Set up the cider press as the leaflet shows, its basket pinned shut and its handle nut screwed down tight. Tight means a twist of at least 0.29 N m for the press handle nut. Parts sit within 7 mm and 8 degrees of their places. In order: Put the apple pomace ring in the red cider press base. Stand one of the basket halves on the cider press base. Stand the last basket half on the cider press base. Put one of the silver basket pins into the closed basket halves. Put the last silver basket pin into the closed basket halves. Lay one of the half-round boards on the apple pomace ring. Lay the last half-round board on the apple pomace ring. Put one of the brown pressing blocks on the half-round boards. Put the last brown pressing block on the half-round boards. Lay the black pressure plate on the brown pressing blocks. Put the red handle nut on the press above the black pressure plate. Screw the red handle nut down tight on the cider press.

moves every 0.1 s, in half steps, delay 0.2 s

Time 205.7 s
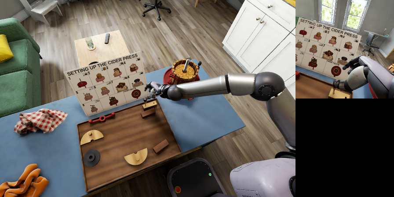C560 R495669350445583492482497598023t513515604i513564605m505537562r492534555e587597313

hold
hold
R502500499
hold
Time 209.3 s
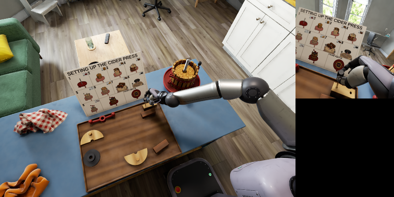C560 R494682349445583492481497598006t513526604i513553605m506537557r492534551e585608316

Rt501508498m500500498r500500498
hold
Rm500500498r500501498
hold
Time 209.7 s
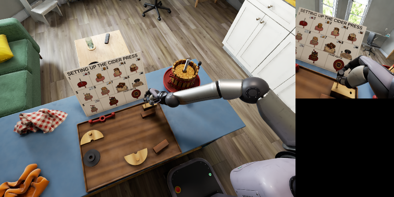C560 R494682349445583492481497598006t513526604i513553605m506537555r492534549e585608316

R499494498
R499480498m500501498r500501499
R499462498
R502448499
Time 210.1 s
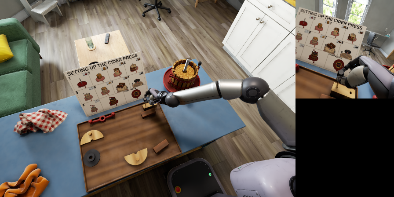C560 R494681349445583492481497598006t513526604i513553605m506537553r492535548e585607316

R502438499
R502442499
R501450497
R499468498
